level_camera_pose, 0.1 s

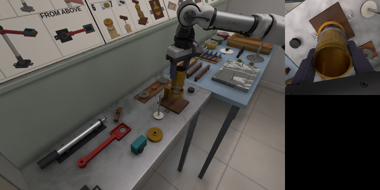R 141 339 541, 0 100 0, -85 0 -53, 51. Camera 501, -1 63 77, 100 2 0
R535585385500600500415500447051

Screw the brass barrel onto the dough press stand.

R535585385500600500415500447041
